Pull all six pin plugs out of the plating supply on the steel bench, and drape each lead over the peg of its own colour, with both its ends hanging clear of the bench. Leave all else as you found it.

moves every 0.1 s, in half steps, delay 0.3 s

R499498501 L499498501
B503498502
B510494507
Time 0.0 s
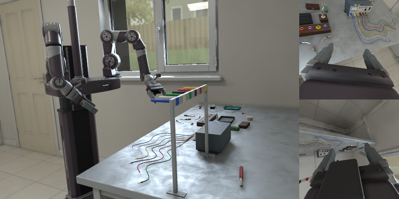C510 R426571579567569529468492594094e380466583 L519576634542561433417496444094e477473675

B520489513
B530484519
R502504490 L502502490 B538479525
B546475530
B552472534
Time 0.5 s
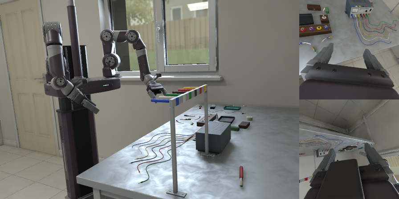C510 R429571575566569530465493594094e382466579 L521575632544561434419496442094e478473672

B556470537
B559469538
B560468539
B558469538
B555471536
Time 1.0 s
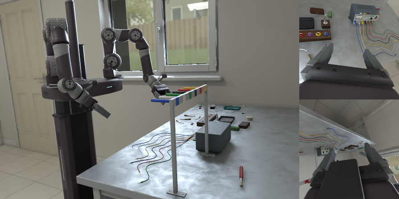C510 R447571550562569538454492589094e398466550 L531575618551561440426496433094e483473655

B549473532
B542477528
B534481523
B525486517
B515492510
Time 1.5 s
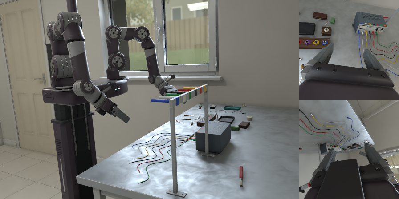C510 R470572525556569546443492582094e422466519 L544576604559561447436496424094e492473634

hold
hold
hold
hold
hold
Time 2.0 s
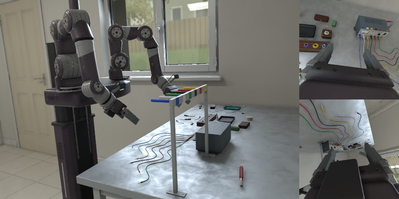C510 R478571519554568549440492579094e432466508 L549576600561561450439496421094e496473627

hold
hold
hold
R509502511491494500496 L501498517500496500500
R524508520481484498488e525492517 L503498536500490500500
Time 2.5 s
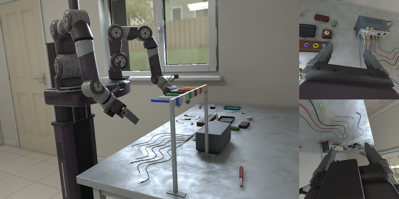C510 R478571519554569548440492579094e432467508 L549576601561561450439496421094e496473627

R540512530470474496500 L505500555500482500500
R551516538461468496492 L506500570500478500500
R558520544455464494500 L504500575500476500500
R559518548453462493492 L501498574500476500500
R561516547453462493500 L498498558502480499500
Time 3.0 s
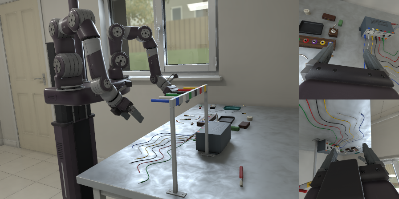C510 R484574524549575544429505570074e437465512 L550576609565561455446496416094e496473630

R562516544453462493491 L496498539502486499500
R564518543453462493500 L498498519
R564516543453462493492
R564514543454462495500 L500498500
R566514543453462493491
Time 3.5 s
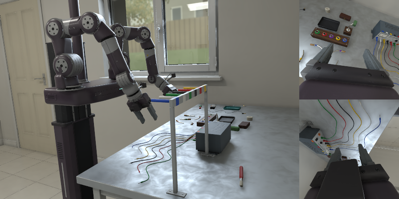C510 R501579536541588524411532534057e444467528 L550576624572561467461496408094e493473636

R568514544453460493500
R568514544453460493493
R571514544453462493500
R571514544453462493494e546538567
R573518544453460493500
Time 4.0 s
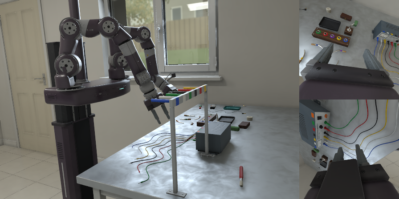C510 R519584548540592499409540485033e459471542 L550576625572561467462496408094e493473636

R574520541453460493497
R579522539453460493500
R584526539453460493500
R585528536455462492500
R581528533457464493500
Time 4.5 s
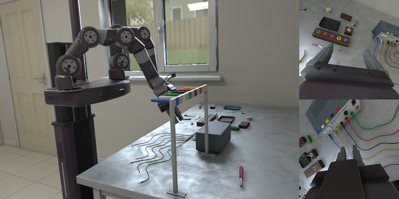C510 R539589559549584476424526440024e473481558 L550576625572561467462496408094e492473636

R564522525466472493500
R543514518478480495497
R521506508489488496497
hold
hold
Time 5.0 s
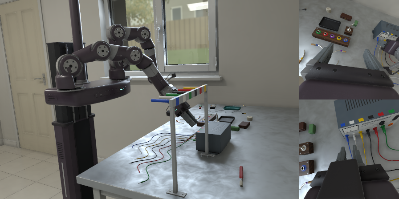C510 R559596567560571463446502416024e481503569 L550576625572561467461496408094e492473636

R500498500499500498500
hold
hold
hold
hold
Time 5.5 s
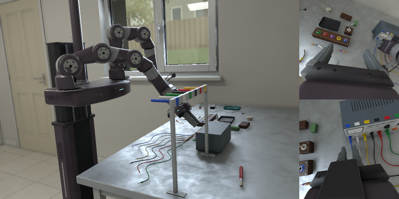C510 R561597568562569463449500414021e481507569 L550576625572561467461496408094e493473636

hold
R495496498 L497496499
L495496498
R497496499 L495496498
hold
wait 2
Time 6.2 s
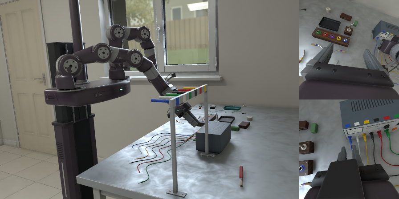C510 R560597568562569463449500414021e481507569 L550576625572561467461496408094e492473636

R504504489
R509512481
R515520475
R517522475
R517522479
R518520485
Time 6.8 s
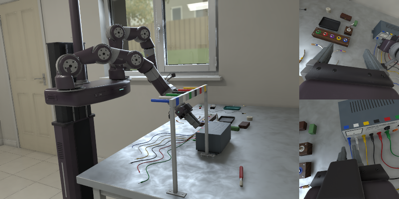C510 R562599565562569463449500414021e482508568 L550575625572561467461496408094e492473636

R517518488
R513514490
R506508493
hold
hold
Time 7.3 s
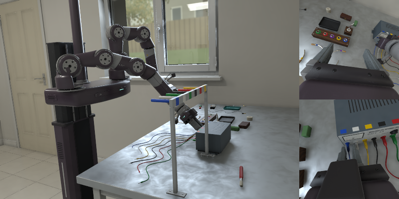C510 R567604561562569463449499414021e484517565 L550575625572561467461496408094e492473636

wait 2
R499498498502500499479
hold
R497498499500500500500
hold
R490498498
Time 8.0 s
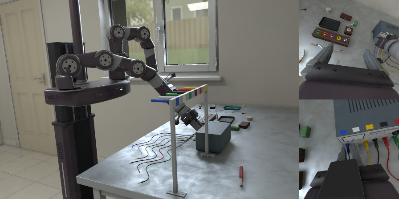C510 R568605560562569463449500414016e484519564 L550575625572561467461496408094e492473636

R478498506
R467500511
R457504516
R462512513
R478522506
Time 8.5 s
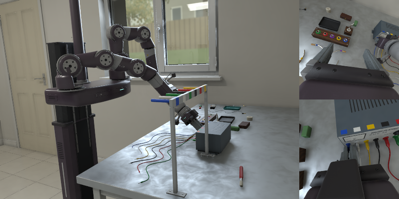C510 R568605561563569464450501414008e484518564 L550576624572561467461496408094e492473636

R495522502500500500515
hold
hold
hold
R496486500
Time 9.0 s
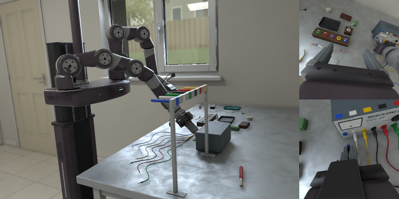C510 R562609564562569463449500414019e482519567 L550575625572561467461496408094e492473636

R497470499
R498456495
R494448487
R489458476
R486482465
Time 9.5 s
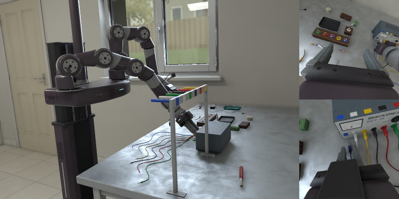C510 R562607564563569464450500414023e482516567 L550575625572561467461496408094e492473636

R493506461
R510520469
R520524477
R519524485
R513516490
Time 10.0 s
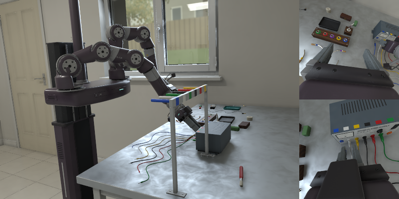C510 R560600557563569464450500414023e482507564 L550575625572561467461496408094e492473636

R507510490
hold
R498500496
hold
hold
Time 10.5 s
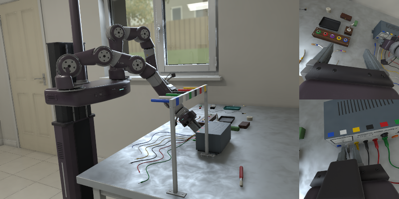C510 R565605554563569463450500414022e484514561 L550575625572561467461496408094e492473636

R497500497500500500478
hold
hold
hold
R490498498
R479498503
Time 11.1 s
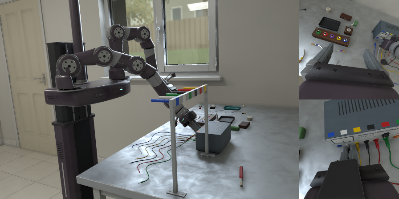C510 R565605555563569464450500413008e484515561 L550575625572561467461496408094e492473636

R467500511
R457504516
R458512515
R476524505
R494522501501500502515
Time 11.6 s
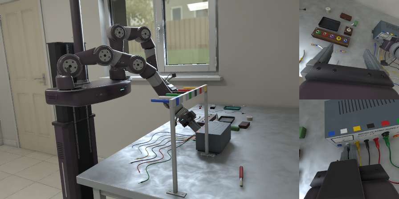C510 R564605555564568464450501413008e483513562 L550576624572561467461496408094e492473636

hold
R498502501500500500500
R496498500
R496488500
R497470499
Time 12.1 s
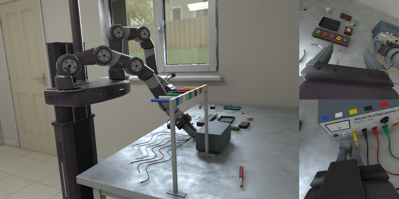C510 R559610557562569464450500414023e482515564 L550575625572561467461496408094e492473636

R498456495
R495446489
R490456478
R486482465
R493506461
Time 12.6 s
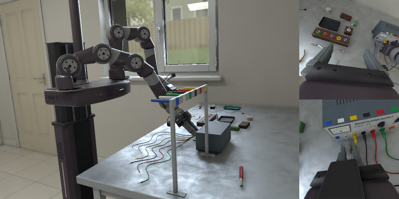C510 R559605557562569464450500414023e482510564 L550575625572561467461496408094e492473636

R509518472
R518524481
R520524486
R515516489
hold
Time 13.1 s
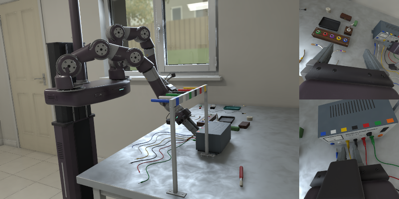C510 R558602550562569464450500414023e483506559 L550575625572561467461496408094e492473636

hold
R498500496
hold
hold
R498498496500500500478
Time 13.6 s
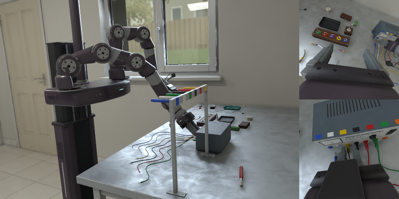C510 R561606548562569464450500414022e484511558 L550575625572561467461496408094e492473636

hold
hold
R495500494
R493500494
R485500500
R472500506
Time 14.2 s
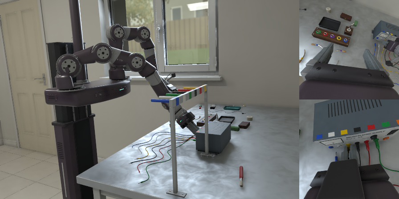C510 R562606548563569464450500413008e484511558 L550576625572561467461496408094e492473636

R460502514
R455508516
R467518509
R488522503500500500515
R498518501
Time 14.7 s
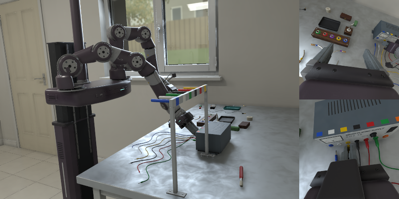C510 R559606550563569464450500413008e483510559 L550576624572561467461496408094e492473636

hold
hold
R497496499
R497480497
R497462497
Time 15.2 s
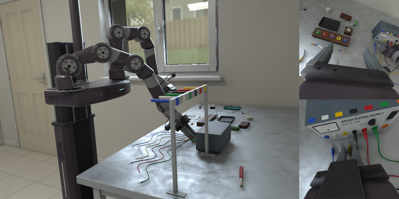C510 R555610551562569463450500414023e482513561 L550576625572561467461496408094e492473636

R495450494
R492448486
R488468473
R489492461
R499514465
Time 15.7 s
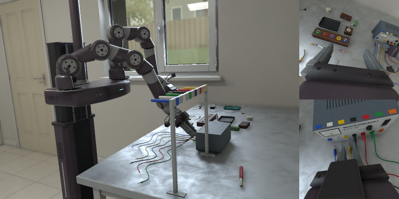C510 R555603551563569464450500413023e482506560 L550575625572561467461496408094e492473636

R515522475
R521526484
R519520489
R509512491
R502504495
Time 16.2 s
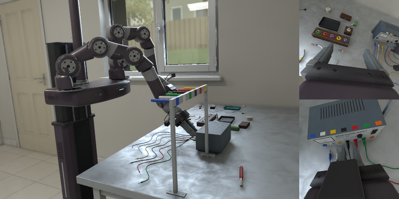C510 R555602543562569463450499414023e482504556 L550575625572561467461496408094e492473636

hold
hold
hold
R499498498502500499478
hold
